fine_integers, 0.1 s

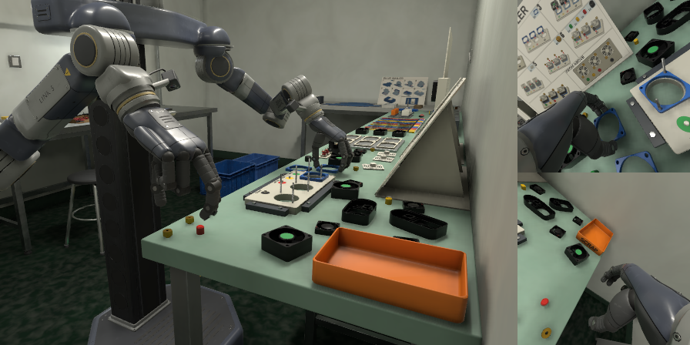R 451 -409 91, 0 0 -100, 100 0 0, 71, tips 15 4 124, 24 90 125, 6 90 125, -10 40 66, -22 39 60. L 488 185 22, 0 0 -100, -100 -2 0, 56, tips 15 -10 124, 24 -81 125, 7 -81 125, -10 -40 59, -21 -40 53. Base. Camera 775 -791 267, -45 85 -26, 88 47 0
45134,-40912,9092,-22197,-22194,11,7115,1501,381,12444,2363,8974,12542,594,9017,12532,-1007,4000,6601,-2165,3925,5951,48849,18490,2241,-22414,21991,20,5590,1467,-1018,12412,2390,-8082,12531,666,-8136,12490,-987,-4042,5897,-2133,-4046,5333,0,0,0

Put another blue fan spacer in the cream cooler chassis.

45124,-40927,9087,-22206,-22203,1,7110,1516,346,12442,2361,8910,12540,597,8963,12533,-1018,4006,6525,-2145,3932,5950,48841,18058,5788,-22409,21999,26,4107,1498,-2021,12345,2291,-7573,12451,657,-7747,12426,-989,-4151,5675,-2103,-4062,5194,-8,10,1
